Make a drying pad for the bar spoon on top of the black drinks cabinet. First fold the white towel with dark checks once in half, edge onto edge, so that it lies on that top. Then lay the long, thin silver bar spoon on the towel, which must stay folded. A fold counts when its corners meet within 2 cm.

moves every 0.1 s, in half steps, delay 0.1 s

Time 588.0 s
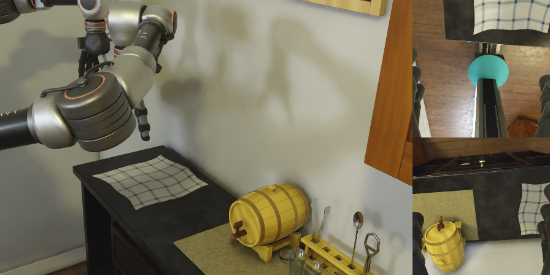C524 R462610516500600500444500583126t500425645i523574647m500574647r477574647e461573436 L426614607500600500556500417126t500576645i523426647m500426647r477426647e349565637

hold
B505500500
B517500500
B533500500
B546500500
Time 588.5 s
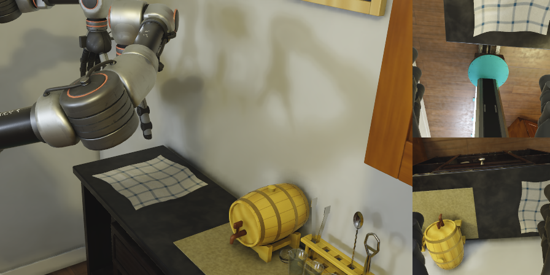C524 R466609519501600501444500583126t500425645i523574647m500574647r477574647e467573439 L430613610501600500556500417126t500576645i523426647m500426647r477426647e355565641

B553500500
B552500500
B544500500
B529500500
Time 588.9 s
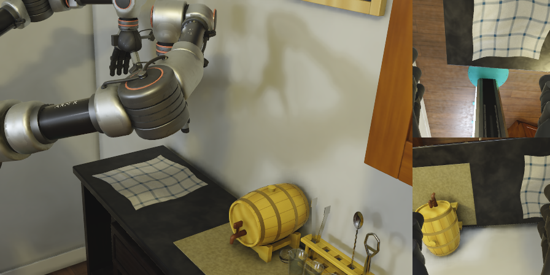C524 R487611533499600500444500583126t500425645i523574647m500574647r477574647e485573452 L451615624499600500556500417126t500576645i523426647m500426647r477426647e373565653

hold
hold
hold
hold
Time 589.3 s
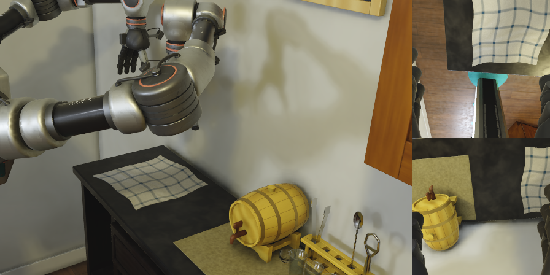C524 R487609533500600500444500583126t500425645i523574647m500574647r477574647e487573453 L451613624500600500556500417126t500576645i523426647m500426647r477426647e375565654

hold
hold
hold
hold
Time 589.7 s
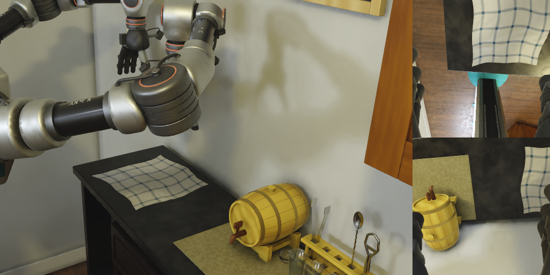C524 R489610534500600500444500583126t500425645i523574647m500574647r477574647e487573453 L453614625500600500556500417126t500576645i523426647m500426647r477426647e375565654

hold
hold
R501510515500492500500t500501500i500499500m500499500r500499500 L501512502500492500500t500498500i500502500m500502500r500502500
R499518528500484500500t500507500i500493500m500493500r500493500 L501522502500484500500t500493500i500507500m500507500r500507500
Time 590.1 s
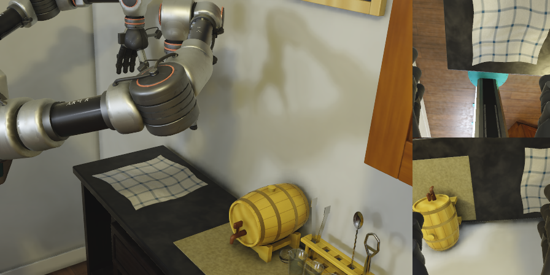C524 R488610534500600500442500581126t500425645i523573647m500573647r477573647e487573454 L452615625500600500558500419126t500575645i523426647m500426647r477426647e375566655

R496526542500476500500t500512500i500488500m500488500r500488500 L496534501500476500500t500488500i500512500m500512500r500512500
R493532551500468500500t500511500i500489500m500489500r500489500 L491542499500468500500t500489500i500511500m500511500r500511500
R492536556500466500500t500509499i500490499m500490499r500490499 L491544499500466500500t500491500i500511500m500511500r500511500
R492536556500464500500t500507499i500489499m500489499r500489499 L494546500500466500500t500493500i500511500m500511500r500511500
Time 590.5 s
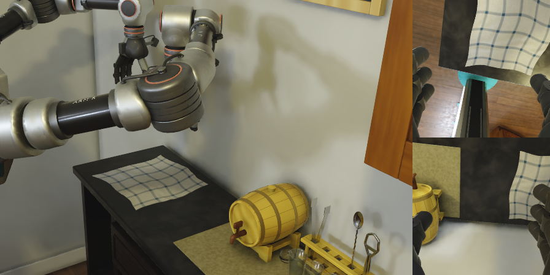C524 R487617545500600500426500567105t500437645i523560647m500560647r477560647e490575464 L450623625500600500574500433105t500563645i523440647m500440647r477440647e374569656

R494536555500464500500t500506500i500489500m500489500r500489500 L496546499500464500500t500494500i500511500m500511500r500511500
R494536555500464500500t500506500i500488500m500488500r500488500 L495546498500464500500t500494500i500511500m500511500r500511500
R492536556502466499500t500507500i500487500m500487500r500487500 L495546498500466500500t500493500i500511500m500511500r500511500
R492536556502466499500t500508500i500488500m500488500r500488500 L494546500500466500500t500492499i500511500m500511500r500511500
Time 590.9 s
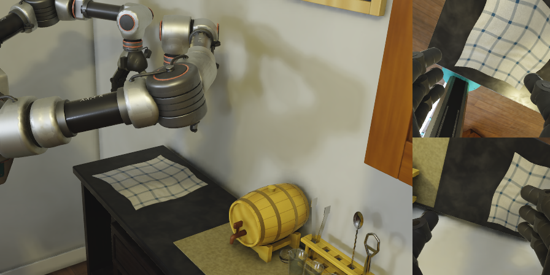C524 R485625557500600499410500545084t500443645i523546647m500546647r477546647e491578475 L450633624500600500589500455085t500556646i523453647m500453647r477453647e374572658

R494536555502464499500t500509500i500488500m500488500r500488500 L494546500500464500500t500491499i500512500m500512500r500512500
R493538553500464500500t500510500i500488500m500488500r500488500 L497546499500464500500t500490500i500512500m500512500r500512500e499512504
R493542547500464500500t500511500i500488500m500488500r500488500 L498544501500464500500t500490500i500512500m500512500r500512500e503508501
R496548542502466499500t500511500i500495500m500495500r500495500 L498546501500466500500t500490500i500505500m500505500r500505500
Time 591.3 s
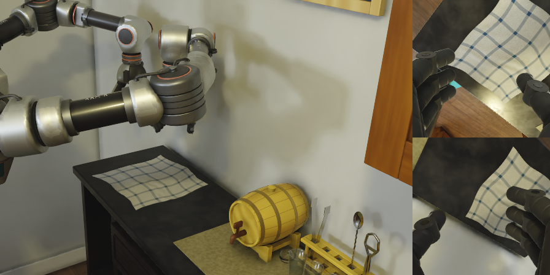C524 R484634568500600499402500518060t500453645i523532647m500532647r477532647e491582487 L449643624500600500598500481062t500547645i523467647m500467647r477467647e374575659

R495552535502466499500t500510500i500495500m500495500r500495500 L497546499499466498500t500490500i500506500m500506500r500506500
R496554531502464499500t500511500 L499546498499466498500t500489500
R497556527500464500500t500512500 L498546501500464500500t500488500
R497558522500466500500t500507498i500496499m500496499r500496499 L498546501500464500500t500497499i500503499m500503499r500503499
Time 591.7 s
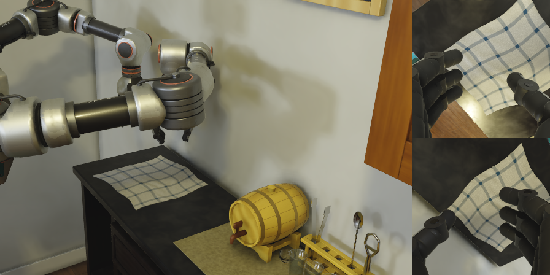C524 R483646576500600499400500492044t500465646i523527647m500527647r477527647e491589493 L448654624500600500600500508045t500535645i523472647m500472647r477472647e375579660

R496562520502466499500t500502499i500499500m500499500r500499500 L500546500500466500500t500489497i500507498m500507498r500507498
R498564518502464499500t500503499 L499546498500466500500t500496500i500500499m500500499r500500499
R498564518500464500500t500511498i500496499m500496499r500496499 L497546499500464500500t500493499i500502500m500502500r500502500
R498564518500464500500t500501500i500501500m500501500r500501500e495526523 L499546498500464500500t500500501i500497501m500497501r500497501
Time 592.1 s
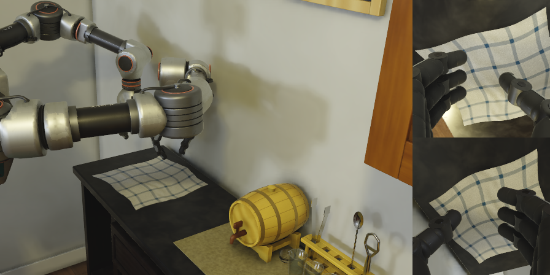C524 R482659580500600499406500465037t500471644i523525646m500525646r477525646e491596498 L448664624500600500594500534035t500528644i523475646m500475646r477475646e376583660

R498564518502466499500t500502500i500499500m500499500r500499500 L500544500500466500500e509514497
R497560516502468499500t500498501i500503501m500503501r500503501 L498544501500468500500
R498552511500472500500 L500536500499472498500
R501538508500478500500t500499501 L498530501500478500500
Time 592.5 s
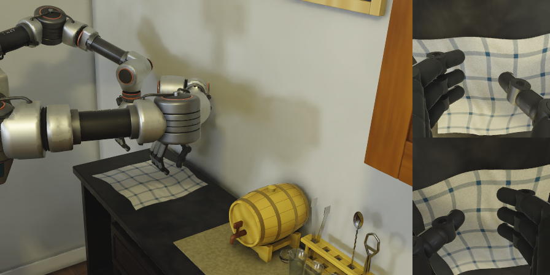C524 R482672583500600499417499444036t500472644i523526647m500526647r477526647e490602502 L448673624500600500583500556037t500529645i523474647m500474647r477474647e378587659

R500520506 L498514501500488500500
R499506503 L500504500
hold
hold
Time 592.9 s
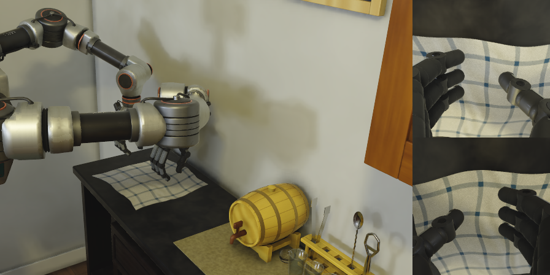C524 R482675584500600500420500440038t500471645i523527647m500527647r477527647e489603503 L448675624500600500580500560037t500529645i523474647m500474647r477474647e378588659

R501518497500498500500 L501518497
R501538497 L503538497500498500500
R502552495 L508550497
R502554495502498499500 L509554497500498500500
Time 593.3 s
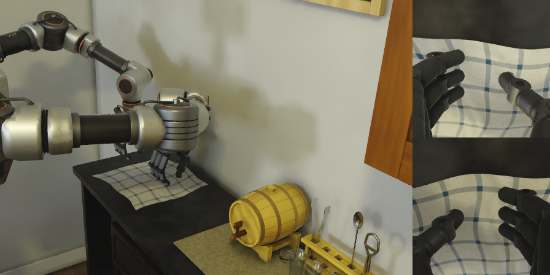C524 R482682583500600499421499439038t500471645i523527647m500527647r477527647e489607503 L449682624500600500579500561037t500529645i523474647m500474647r477474647e380592658

R501544496 L505546496
R499532498 L501534497
R498524501 L500524500
R500520500 L500520500
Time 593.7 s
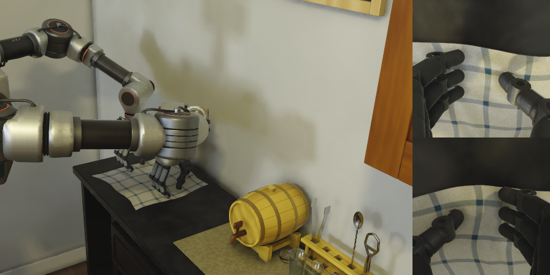C524 R482690583500600500421500438038t500471645i523527647m500527647r477527647e489611503 L449690623500600500579500562037t500529645i523474647m500474647r477474647e383597657

R500512500 L500512500
hold
Lm500499500
Rm500501500 Lr500499500
Rt500503500i500498500m500497500r500497500 Lt500497500i500502500m500502500r500502500
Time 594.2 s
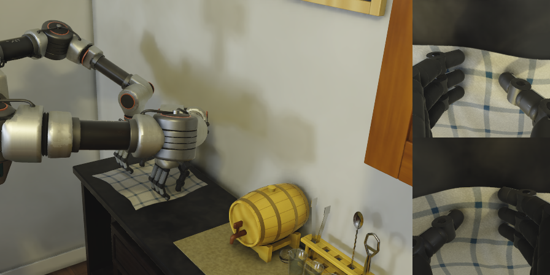C524 R482691583500600500421500438037t500471645i523526646m500526647r477526647e489612503 L449691623500600500579500562037t500529645i523474646m500474646r477474646e383597657

Rt500505500i500495500m500495500r500495500 Lt500495500i500504500m500504500r500504500
hold
Rt500505500i500496500m500495500r500495500 Lt500495500i500504500m500504500r500504500
Rt500505500i500496500m500495500r500495500 Lt500495500i500504500m500504500r500504500
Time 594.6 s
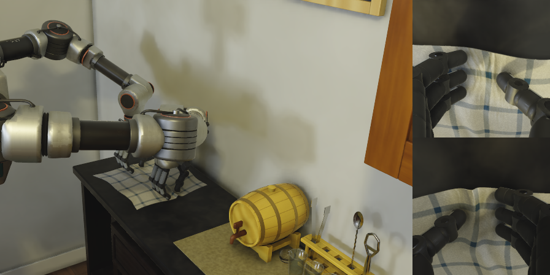C524 R482691583500600500421500438029t500475645i523522646m500522646r477522647e489612503 L449691623500600500579500562030t500525645i523477646m500477646r477477646e383597657

Rt500505500i500496500m500495500r500495500 Lm500504500r500504500
Rt500505500i500496500m500495500r500495500 L500506500t500496500i500504500m500504500r500504500
Rt500505500i500496500m500495500r500495500 Lt500496500m500504500r500504500
Rt500505500i500496501m500495500r500495500 Lt500496500i500503500m500504500r500504500
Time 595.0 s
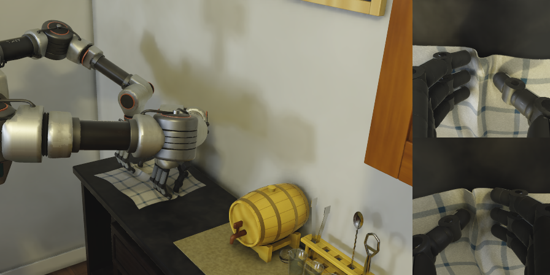C524 R482691583500600501421501438018t500480645i523518646m500516646r477516646e489612503 L449691623500600500579500562022t500521645i523481646m500482646r477482646e383597657

Rt500505500i500496501m500495500r500495500 Lt500496501i500503501m500504501r500504501
R502506499498500501500t500505500i500496500m500495500r500495500 Lt500496501i500503501m500504501r500504501
Rt500505500i500495500m500495500r500495500 Lt500496500i500504500m500504500r500504500
Rt500505500i500496500m500495500r500495500 Lt500495500i500505500m500505500r500505500
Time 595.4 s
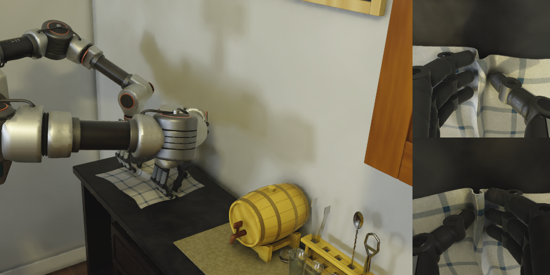C524 R482691583500600500421500438008t500485645i523513646m500511647r477511647e488612503 L449691623500600500579500562014t500518645i523485647m500486647r477486647e383597657

Rt500505500i500496500m500495500r500495500 Lt500494500i500505500m500506500r500505500
Rt500505500i500496500m500495500r500495500 Li500504500r500505500
Rt500505500i500496500m500494500r500495500 Lt500495500i500505500m500505500r500505500
Rt500505500i500496500m500494500r500495500 Lt500495500i500504500m500505500r500505500
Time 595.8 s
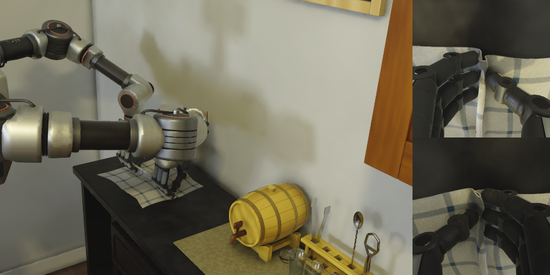C524 R482691583500600500421500438000t500489645i523508646m500508647r477505647e489612503 L449691623500600500579500562003t500512645i523490646m500491647r477492647e383597657

Rt500503500i500496500m500499499r500495500 Lt500495500i500504500m500505500r500505500
Rt500500499i500496501m500499499 Lt500495500i500504500m500506500r500505500
Rt500500499i500496500 Lt500500499i500505500m500501499r500506499
Rt500501499 Lt500500499i500505500
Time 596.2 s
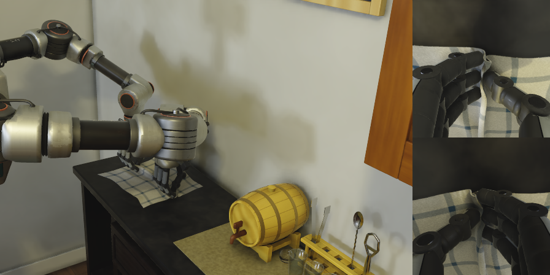C524 R482691583500600500421500438001t500489645i523504647m500508647r477502647e488612503 L449690623500600500579500562000t500511646i523495647m500493648r477497647e383597657

Rt500505499i500500499m500496499r500498499 Li500505500r500503500
Rt500508497i500499498m500495498r500496498 Lt500496499i500500499m500503499r500501499
Rt500510496i500498498m500494497r500495497 Lt500493498i500500499m500505499r500502499
Lt500490496i500501498m500507498r500503498
Rm500493498r500496498 Li500502499r500504498
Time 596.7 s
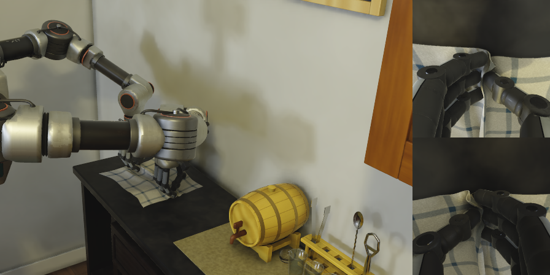C524 R482691583500600500421500438000t500491645i523501645m500509647r477500646e488612503 L449691623500600500579500562000t500510645i523498645m500492647r477499646e383597657

hold
R504500499 L501502502
R504494499 L501494502
R502486499 L501486502
R500478500 L500480500
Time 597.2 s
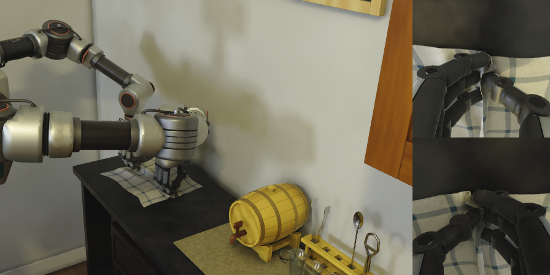C524 R482689583500600500421500438000t500491645i523501645m500509647r477500646e489611503 L450689623500600500579500562000t500510645i523499645m500492647r477500646e382596657

R499484498 L497484499
hold
hold
hold
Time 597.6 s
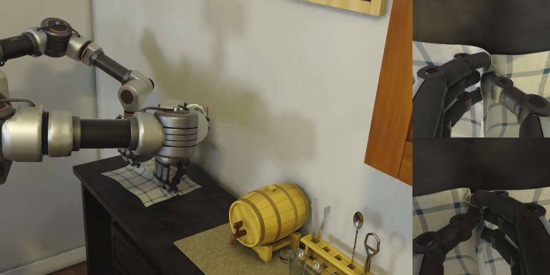C524 R482687583500600500421500438000t500491645i523501645m500509647r477500646e489610502 L449687623500600500579500562000t500510645i523499645m500492647r477500646e382595658

R503486501 L503484503
R503466501 L504464505
R505446502 L506444506e496464499
R508434506 L512432509
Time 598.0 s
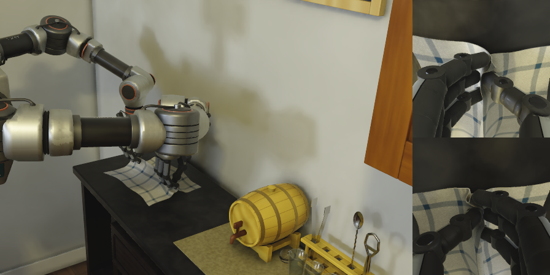C524 R483680583500600500421500438000t500491645i523501645m500509647r477500646e489607502 L450680624500600500579500562000t500510645i523499645m500492647r477500646e381591658

R515430507501502497500 L520428514503502497500
R522428514502504495500 L529428522504504494500
R527432518504506494500 L537434527504506494500
R530440519506508492500 L540442530504508494500
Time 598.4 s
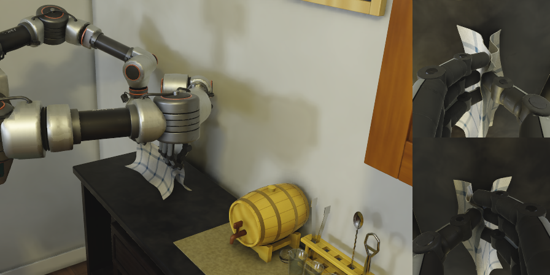C524 R487665586503600502420504440000t500491645i523501645m500509647r477500646e489599503 L456665628503600502580496559000t500510645i523499645m500492647r477500646e381583657

R529452517506508492500 L536456525504508494500
R522466514504506494500 L526468519504504494500
R513482506 L512484511
L503496503
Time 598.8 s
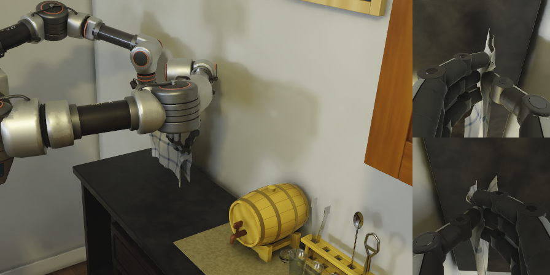C524 R492657589507600505418509444000t500491645i523501645m500509647r477500646e489594504 L462657632507600505582492556000t500510645i523499645m500492647r477500646e382581656

hold
hold
hold
hold
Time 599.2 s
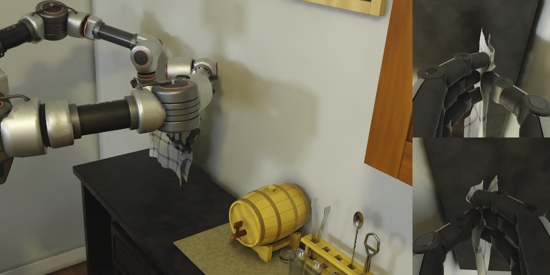C524 R492657589507600505418509444000t500491645i523501645m500509647r477500646e489594504 L462657632507600505582492556000t500510645i523499645m500492647r477500646e382581655

hold
hold
hold
hold
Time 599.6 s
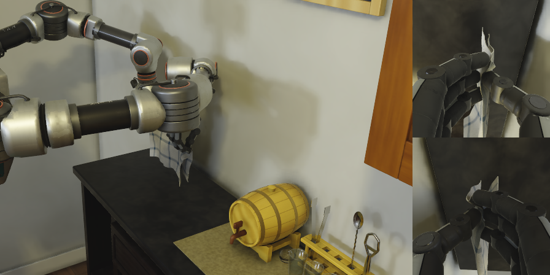C524 R492657589507600505418509444000t500491645i523501645m500509647r477500646e489594504 L462657632507600505582491556000t500510645i523499645m500492647r477500646e382581655

hold
hold
hold
hold
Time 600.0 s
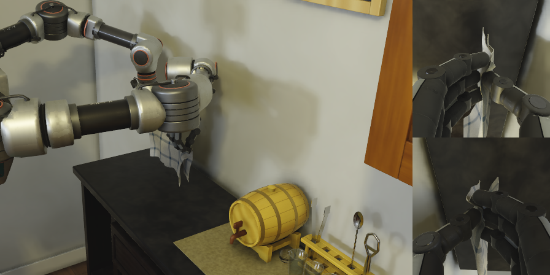C524 R492657589507600505418509444000t500491645i523501645m500509647r477500646e489594504 L462657632507600505582491556000t500510645i523499645m500492647r477500646e382581655

hold
hold
hold
hold
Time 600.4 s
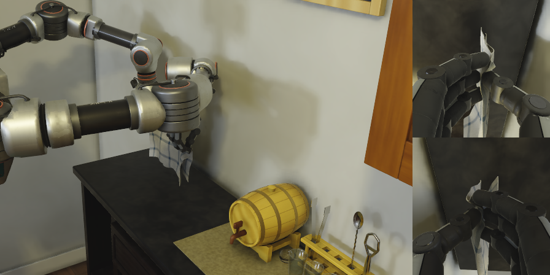C524 R492657589507600505418509444000t500491645i523501645m500509647r477500646e489594504 L462657632507600505582491556000t500510645i523499645m500492647r477500646e382581655

hold
R488512489503500497500 L487512492503500497500
R474524479504500492500 L473524482506500492500
R460536470507500489500 L458534472509500488500
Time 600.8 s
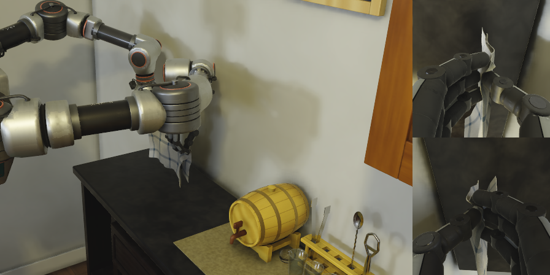C524 R489659587510599506418512444000t500491645i523501645m500509647r477500646e490595501 L460659630510599507582488556000t500510645i523499645m500492647r477500646e380580657

R450544465510500486500 L448544467510500486500
R444554460513500483500 L443554463511500483500
R443560458514500480500 L440560462512500481500e489488504
R443562458514500480500 L441562459514500478500e499492498
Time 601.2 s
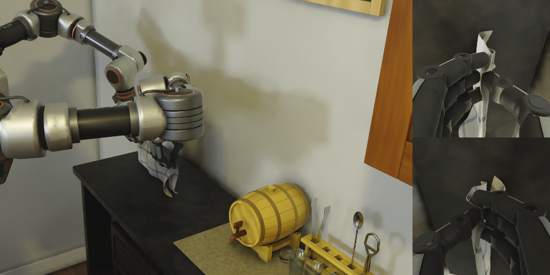C524 R478670580523596515421528446000t500491645i523501645m500509647r477500646e491597494 L449670623522596516580473554000t500510645i523499645m500492647r477500646e376578659

R444562460512500481500 L441562459514500480500e513506493
R444560460512500481500 L442560461512500481500e520514491
R446556462512500481500 L443554465512500481500
R450548465513500483500 L448546465513500483500
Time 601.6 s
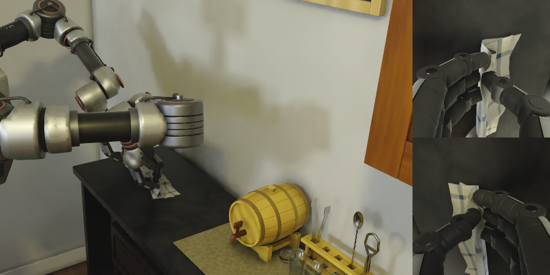C524 R466682572537589525426545449000t500491645i523501645m500509647r477500646e491602495 L437682615537589525574455550000t500510645i523499645m500492647r477500646e380581657

R453538468511502483500e495526523 L453536470511500483500
R460528470510502486500e492520526 L458528472510500486500
R467520478509500488500m500493497r500497499e496520518 L467520478509500488500r500502499
R480508486t500504498i500504501m500497498r500502500 L481508488t500495498i500496501m500504498r500498500
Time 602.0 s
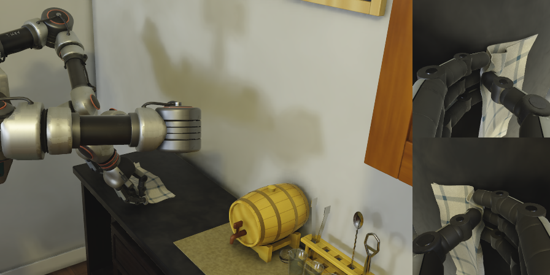C524 R458688566547583532432556454000t500491645i523501645m500509647r477500646e490607499 L429688609547583531568444546000t500510645i523499645m500492647r477500646e385589654

R494500494501500497500t500497500i500511502m500503499r500510501 Lt500503500i500490502m500497499r500490501
Rt500491500i500515502m500507499r500515500 L498498501t500508500i500485501m500492499r500485500
R500500500t500490500m500508499r500515500 Lt500509500i500488501m500491499r500486500
Rm500506500r500510500 Lm500493500r500491500
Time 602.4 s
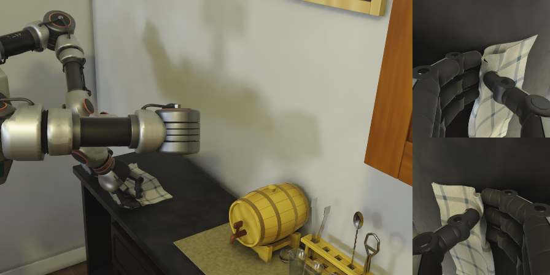C524 R457688566548582532432558454011t500485645i523513646m500514646r477512646e490607500 L428688609547582532568443546011t500515645i523487646m500486646r477487646e386589654

Rt500496500r500504500 Lm500497500
Lr500499500
hold
R497500499t500499500i500502500m500501500r500502500 L499500498t500501500i500498500m500499500r500499500
R486498490498500505500 L486498490497500503500
R474492481493500511500m500501500 L473492482494500508500e499490498
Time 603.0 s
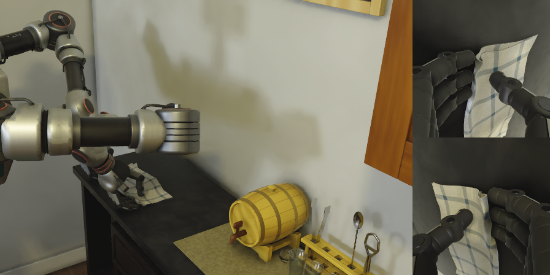C524 R457688565547582532432557454018t500481645i523517647m500517646r477517646e490608500 L427688608547582532568443546018t500519645i523483647m500483646r477483646e385589654

R474474481488500515500 L474474481490500514500e487470505
R482452490487500517500 L483452487488500519500e470450512
R496430499486500522500 L496432499486500522500e457434515
R509420507486500522500 L509420507485500522500e446432517
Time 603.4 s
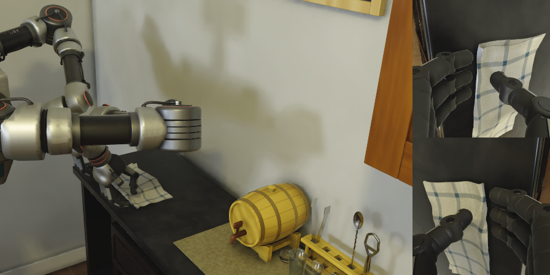C524 R451681562537589525426545450019t500481645i523518647m500518646r477518646e491601496 L422681605537589525574455550019t500519645i523482647m500482646r477482646e380579656

R513428508488500519500 L513428508488500519500e454450514
R511448507490500514500 L510446505490500514500e465470510
R506472504 L505470502e481484507
Le494496502
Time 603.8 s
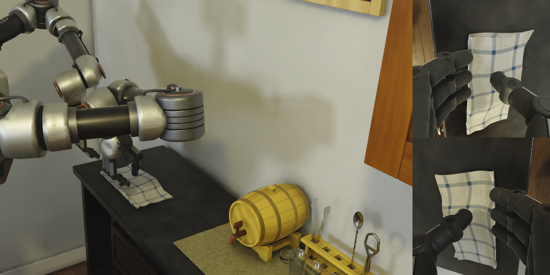C524 R453667563526595518421531447019t500481645i523518647m500518646r477518646e492594492 L424667606526595518579469553019t500519645i523482647m500482646r477482646e373571658

hold
hold
Rt500499500i500501500m500501500
Rt500491504i500512503m500508503r500512504
Rt500476506i500539504m500526505r500541504
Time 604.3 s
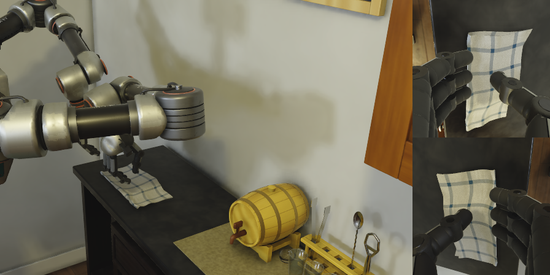C524 R454667563526595517421531447020t500480645i523519647m500518646r477519646e492594492 L424667606526595518579469553019t500519645i523482647m500482646r477482646e372571658

Rt500459504i500563495m500544503r500567493
Rt500454498i500568481m500546497r500569480
Rt500465496i500548479m500533495
Rt500479495
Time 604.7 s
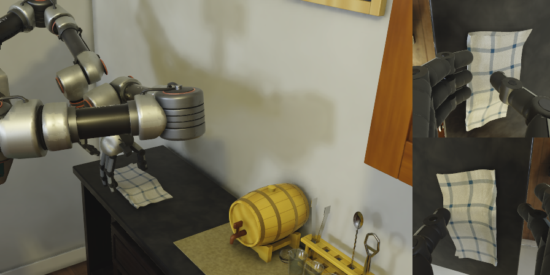C524 R454667563526595517421531447104t500441650i523585641m500563650r477588640e492594492 L424667606526595518579469553019t500519645i523482647m500482646r477482646e372571658

Rt500487496i500511492r500509493
Ri500505496
R503498497t500499498m500498499 L499500503498500501500
R514488487497500499500t500507499m500492499 L490494514
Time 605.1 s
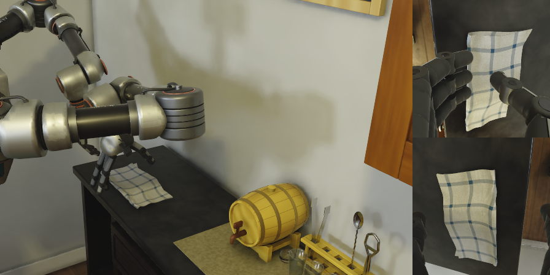C524 R454667563526595517421531447126t500425645i523602630m500574647r477602629e492594491 L424667606526595518579469553019t500519645i523482647m500482646r477482646e372571659

R529476473492498496500t500511500m500489500 L479488526497500503500
R545464459489496493500t500511500m500489500 L466482537496500508500
R556454449487496492500t500509500m500488500 L458478549494500508500e420492532
R562448442487496492500t500507500m500489500 L451472560493500511500
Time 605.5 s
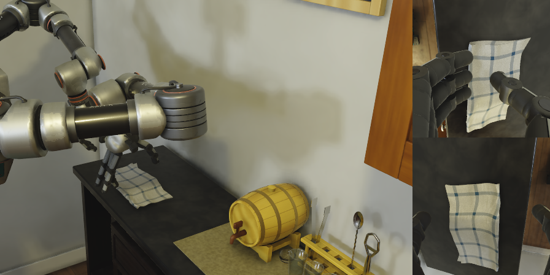C524 R461661556529595513424530443107t500436646i523602629m500561647r477602629e493588481 L419664613522596515580473554019t500519645i523482647m500482646r477482646e359570665

R564448442485498493500t500506500m500489500 L446470563493500511500
R564448442484498491500t500506499m500488500e494468434 L445470566493500511500
R566448441484496491500t500507499m500488500e490466434 L445470566493500511500
R569452442484496491500t500508499m500488500e488472436 L449472560493500511500
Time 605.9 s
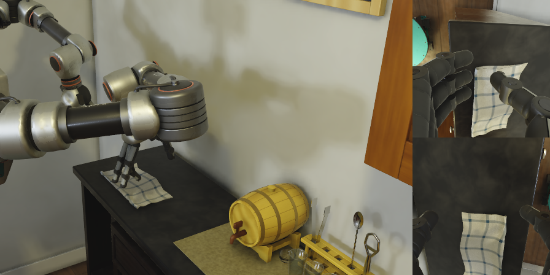C524 R475649543534594503427529438085t500444645i523602629m500547647r477602629e491582465 L407657627515598509582482555019t500519645i523482647m500482646r477482646e335572671

R571456441484496491500t500508500m500488500e488480441 L455476552495500510500e419534511
R575460442483496489500t500509500m500488500 L465482544497498510500e439534508
R580464444483496489500t500509500m500488500 L473488533496498508500
R583470448483496489500t500510500m500488500 L487492517
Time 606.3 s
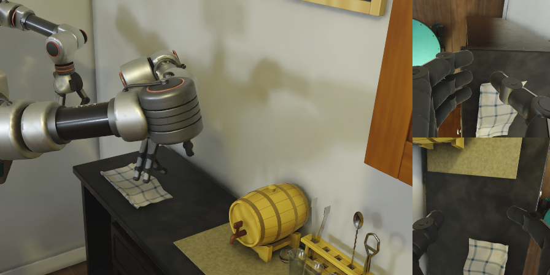C524 R491640530540591494431526432063t500452645i523602629m500533647r477602629e488579452 L397652637508600505582490556019t500519645i523482647m500482646r477482646e320578673

R585476447482496490500t500509500m500493500
R588480448482496490500t500511500m500494500
R589484452483496489500t500512500m500496500e489494470
R590488454483496487500t500512500
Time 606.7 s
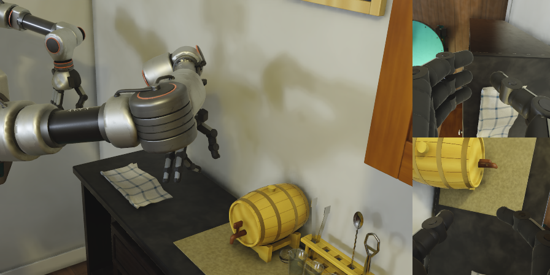C524 R510634518546587484435521427043t500463645i523602629m500523647r477602629e486578444 L396652639507600505582491556019t500519645i523482647m500482646r477482646e319578673

R590492456483496487500t500512500
R593498457481496488500t500502499i500499501m500495499
R596500458481494488500t500504498i500496504m500491497r500498502
R596504460483494489500t500504500i500501500m500501500r500500499
